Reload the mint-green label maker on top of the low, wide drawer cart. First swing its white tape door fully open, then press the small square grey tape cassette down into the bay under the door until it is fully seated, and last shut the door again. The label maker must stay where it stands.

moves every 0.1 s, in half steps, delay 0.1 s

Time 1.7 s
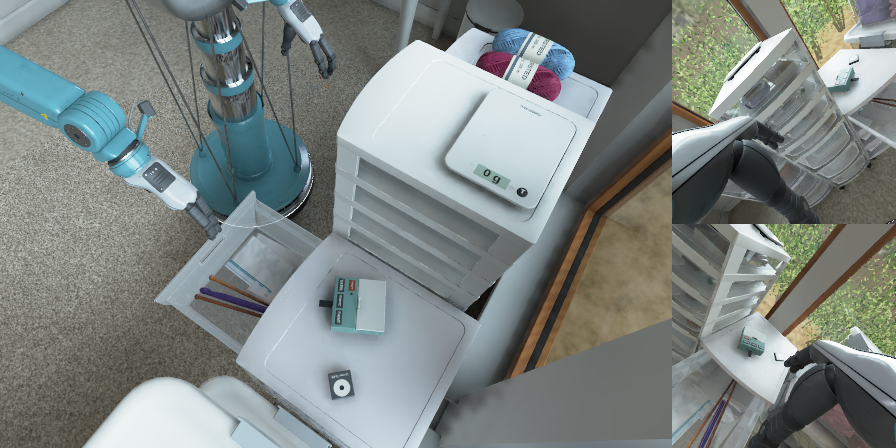C563 R442677351500600500583500444096t515488623i521606624m504606625e360607394 L492681452500600500417500556096t515512623i521394624m504394625e500638533

hold
Rm500498500
Ri498500500m500481499
Ri496500500m500456485
Ri495500500m501444462
Rm502457456
Ri498500500m502481468
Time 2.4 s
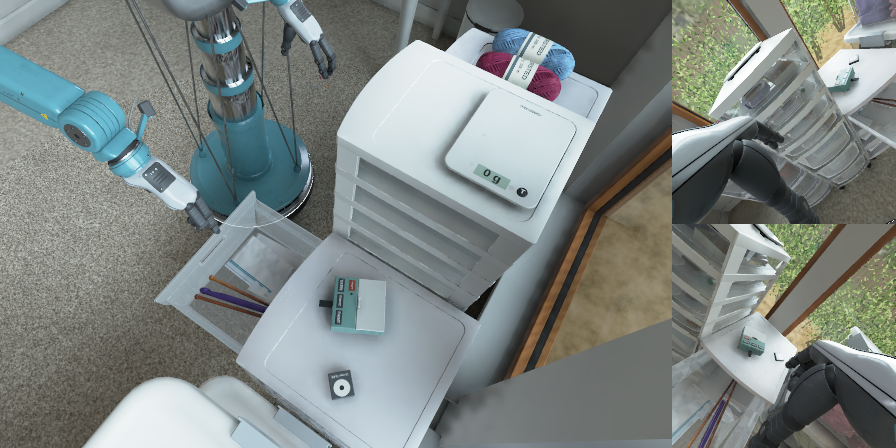C563 R442677351500600500583500444077t515488623i517605624m505554601e360607394 L492681452500600500417500556096t515512623i521394624m504394625e500638533

hold
Rm501498493
Ri499499500m500500495
R514500495500496500500t500506501i499494501 L500500500502500502500
R537500489500492500500t500511501i500489501 L500500500505500507500
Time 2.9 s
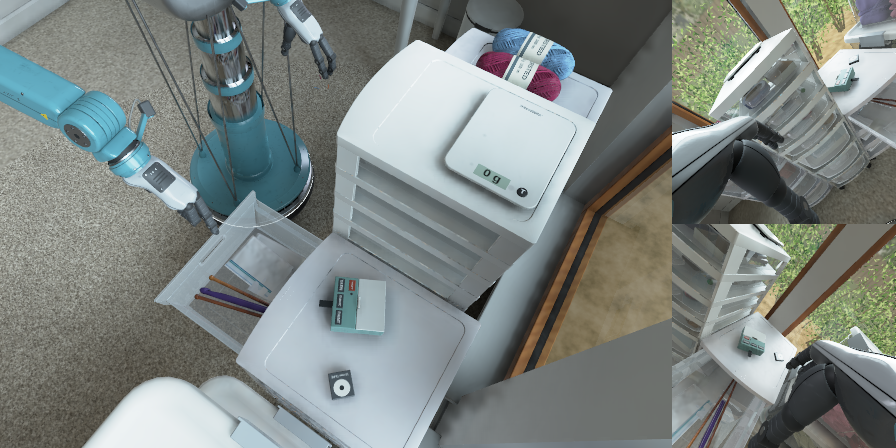C563 R442677351500600500583500444071t515488623i515604624m506543575e360607394 L491681452500600500417500556096t515512623i521394624m504394625e500638533

R562500481500486502500t500512501i500486499 L502500498507500511500
R581500475500480502500t500511499i500487493 L502500498507500511500
R591498472502478502500t500511494i500487486 L502500498507500511500
R593498472502478502500t500513486i501488484 L502500498507500511500
R593498472500478502500t500511484i501490489 L502500498507500511500
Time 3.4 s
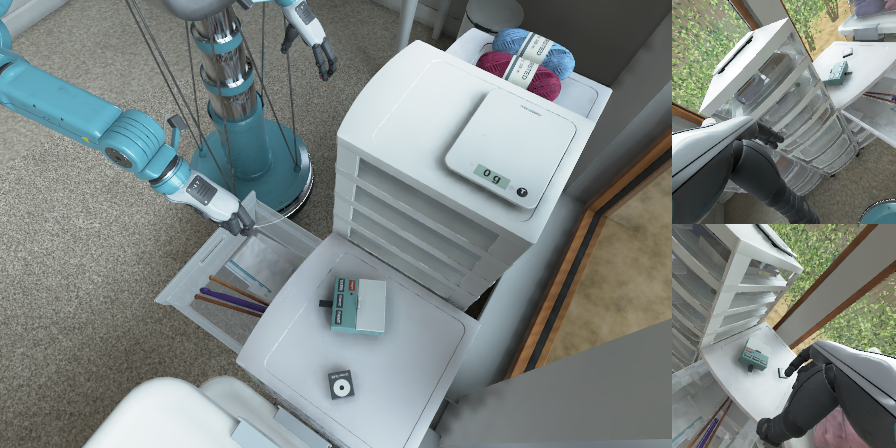C563 R461677345498600501591502458041t515507621i515582615m506544575e375611385 L492681452491599506418489556096t515512623i521394624m504394625e500638532

R595500472500478500500t500509487i501490495 L502500498507500511500
R595498472500478500500t501511493i501490499 L502500498507500511500
R595498472500478502500t501510498i501488500 L502500500507500511500
R595498472500478502500t502511499i501495500 L502500500507500511500
R595498472500478500500t501508500i500495500 L502500498507500511500
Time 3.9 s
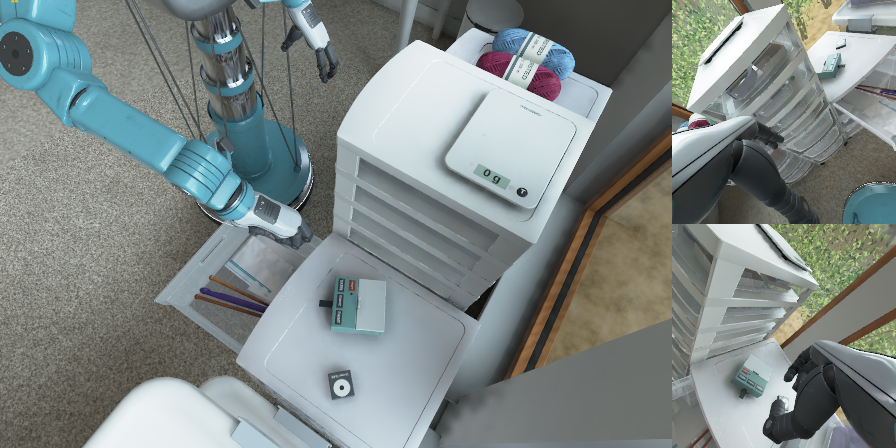C563 R486677338496600501597504478016t516523606i517566608m506544574e403615380 L492681452481597513419477554096t515512623i521394624m504394625e501638529

R580498477500480500500i500498500 L502500498507500511500
R562500481498484502500t500500501i500499500 L500500498507500511500
R535500489498492502500t500499499i501494498m500500498 L500500500505500509500
R514500495t500499500i500499500m500499500
Rt500502499i500498499m500499500
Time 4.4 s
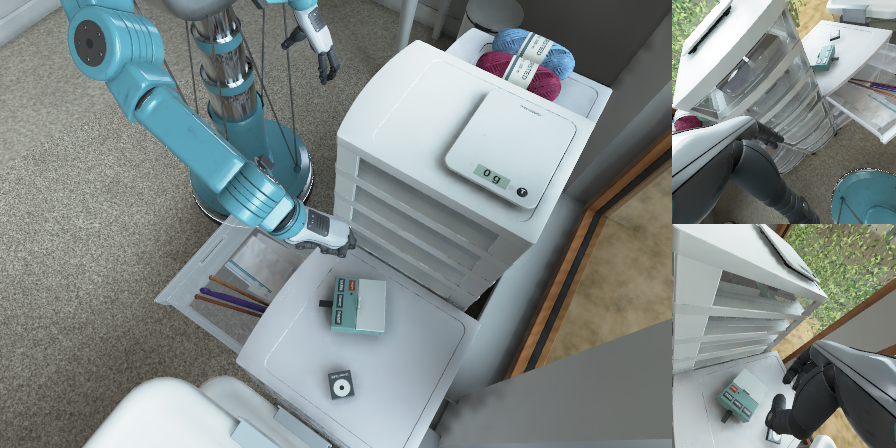C563 R503677333495600501599505491009t517529606i518561607m506544573e431609380 L492680452473594518422467553096t515512623i521394624m504394625e501637527

Rt501508497i501494497m500500498
Rt500502500i500501500m500501500
hold
Ri499504502
R498500500t500499501m500500501
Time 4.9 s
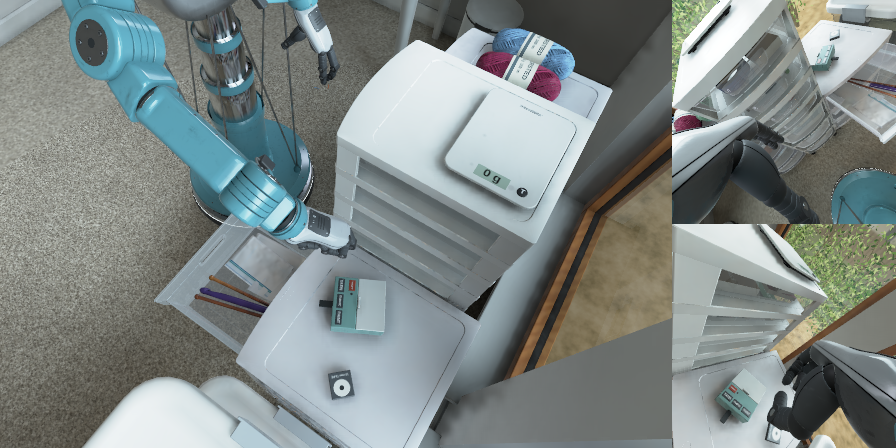C563 R503677333495600500599505491006t517532606i518561607m506544574e432609380 L492680452473594518422467553096t515512623i521394624m504394625e501637527

hold
hold
hold
R500504500 L500504500
R500512500e502514502 L500512500e492514501
R500522500e502530502 L500522500e484532503
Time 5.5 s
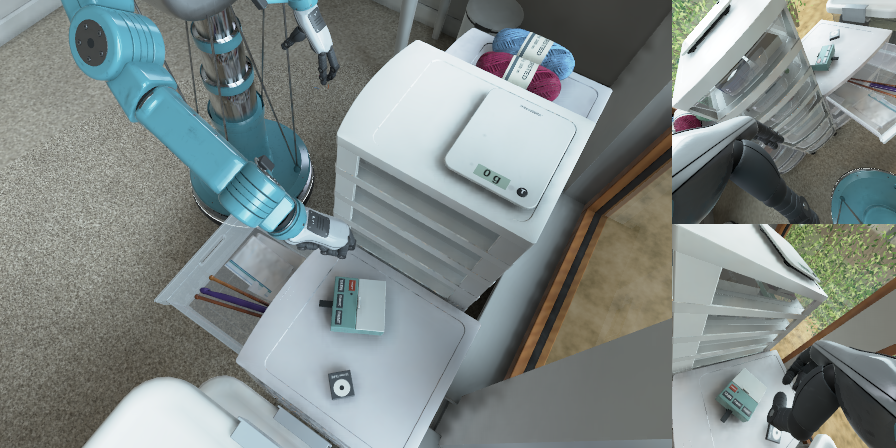C563 R503677333495600500599505491006t518532606i518562607m506544574e432609380 L492681452473594518422467553096t515512623i521394624m504394625e501637527

R500534500e498544500 L500532500e480546502
R500542498e500548500 L500542500e480550502
R500552500e504550500 L500552500e478552504
R500554500e506548503 L500552500e480550502
R500544500e500548498 L500544500e486546501
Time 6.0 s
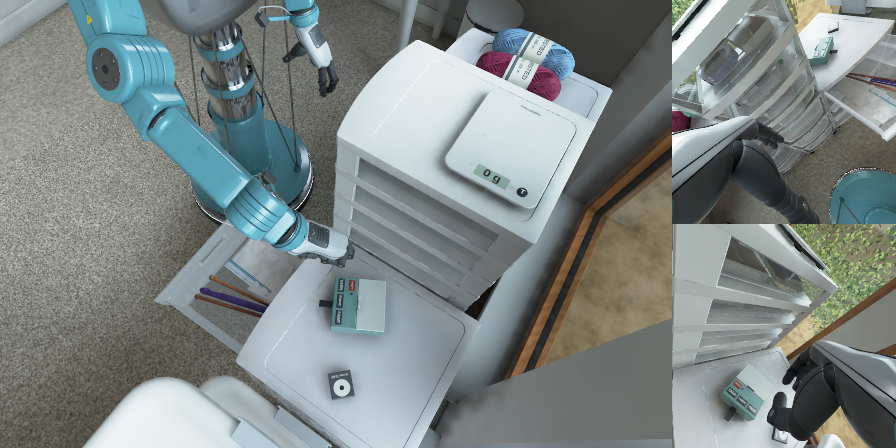C563 R503688333495600500599505491006t518532606i518562607m506544574e432620380 L492692452472594518422467553096t515512623i521394624m504394625e496648528

R500538500e496548498 L500538500e490546499
R500540500e496548498 L500540500e490546499
R500542500e496548496 L500540500e490546499
R500542500e496548496 L500540500e490546499
R500540500e496548496 L500540500e490546499
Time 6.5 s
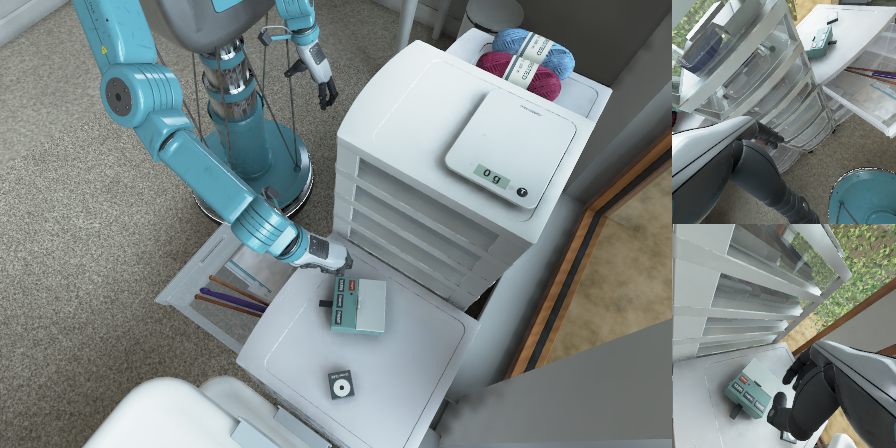C563 R503700333495600500599505491006t518532606i518562607m506544574e431633380 L492703452473594518422467553096t515512623i521394624m504394625e493660528

R498538500e494548495 L500538500e492544499
R500540500500500500500e496548496 L500540500e492544499
R500540500e496548496 L500540500e490544499
R500542500e496548496 L500542500e490544499
R500538500e494548495 L500538500e490544497
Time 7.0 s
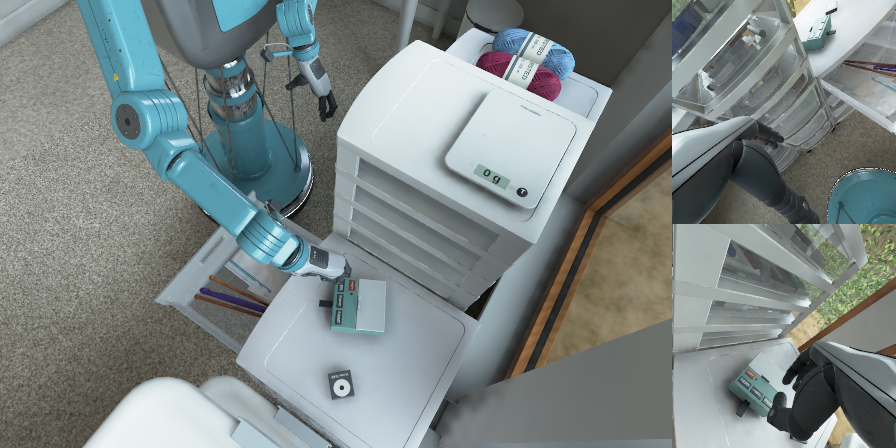C563 R503710333495600500599506491006t518532606i518562607m506544574e430646379 L492714452473594518422467553096t515512623i521394624m504394625e490672528

R500538502e494550495 L498538500e490544497
R500540500e496550496 L500540500e490544499
R500542500e496548496 L500542500e488544499
R500540500e496548496 L500540500e486544499
R500538500e494548495 L500538500e486544499
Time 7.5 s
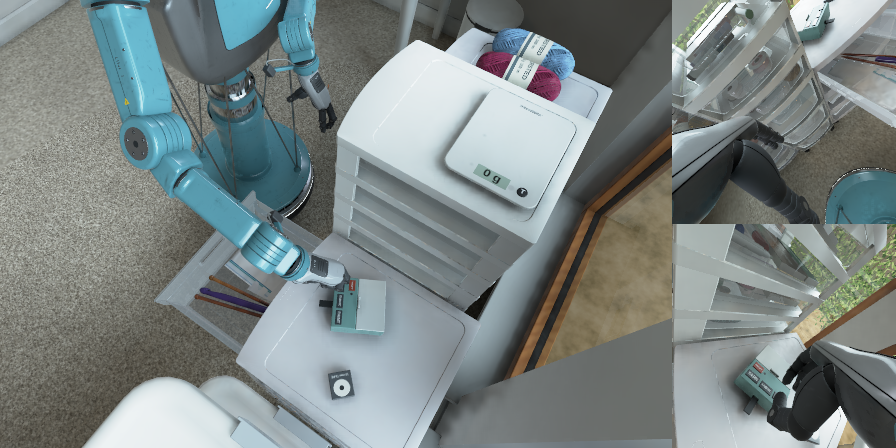C563 R503721333494600500599506491006t518532606i518562607m506544574e428659378 L492725452473594518422467553096t515512623i521394624m504394625e488684528

R500536500e495548493 L500538500e484544499
R500532500e493548493 L500534500e482544496
R500522500e493542493 L500524500e482538496
R500512500e494524495 L500512500e480522496
Le482506498
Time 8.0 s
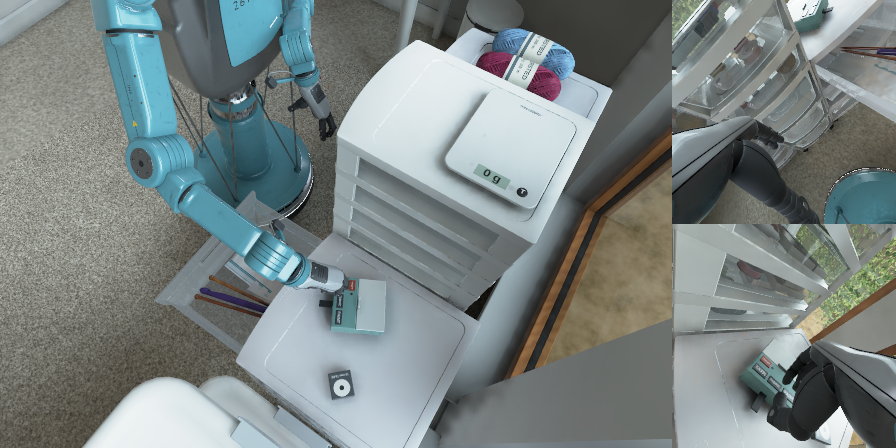C563 R503729333495600500599505491006t518532606i518562607m506544574e426672377 L492733452473594518422467553096t515512623i521394624m504394625e483695528

R500500500 L500502500
hold
hold
hold
hold
R500500500 L500504500
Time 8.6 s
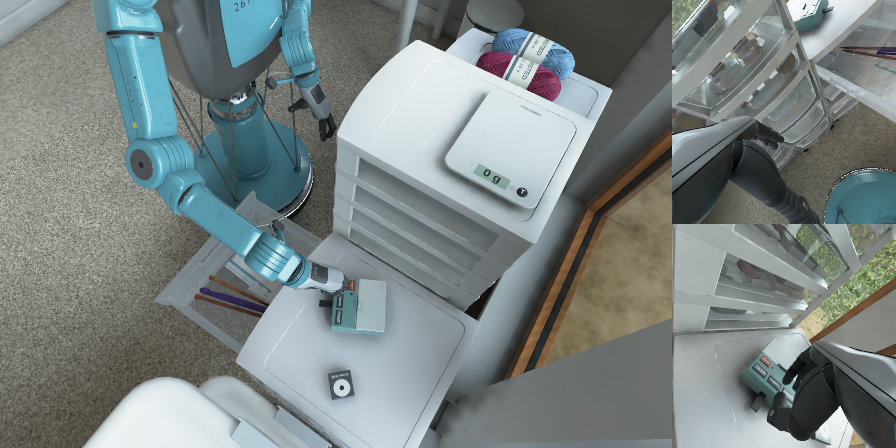C563 R503729333495600500599505491006t518532606i518562607m506544574e426672376 L492733452473594518422467553096t515512623i521394624m504394625e481696527

Re494510497 L500510500e500510500
L500514500e500516500
R500500500e491520493 L500518500e500520500
Re491520493 L500520500e502522500
Re491524491 L498526500e502526500
